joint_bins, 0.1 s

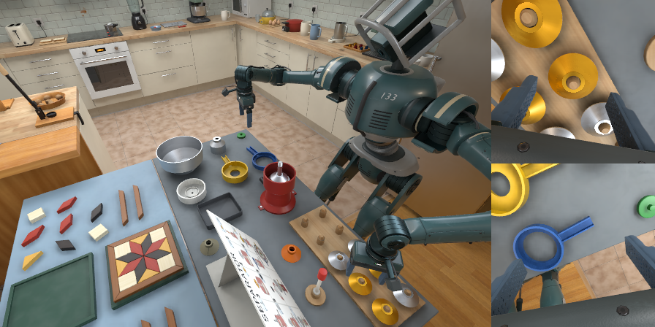R joints 47 71 -31 108 82 -110 40, 400 -402 212, 1 0 -100, -20 -98 0, 110. L joints 84 69 -100 103 -96 75 -99, 430 355 78, 1 -1 -100, 71 -71 1, 77. Torso joints 365. Base. Camera 863 500 779, -35 -69 -64, -88 48 -4

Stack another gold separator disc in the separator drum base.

128 128 128 128 128 128 128 255 124 126 127 126 126 124 128 178 128 128 128 128
